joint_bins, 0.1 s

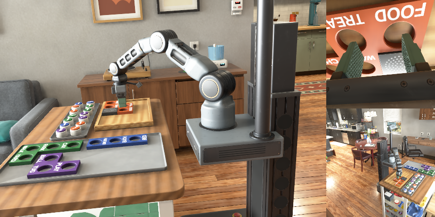R joints 44 50 70 -1 60 -45, 470 -402 858, 0 -1 -100, -2 100 -1, 63. Torso joints 440. Base. Camera 367 1188 1291, -7 -95 -29, -99 9 -7

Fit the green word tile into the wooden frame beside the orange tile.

119 123 134 128 127 121 179 128 128 128 128
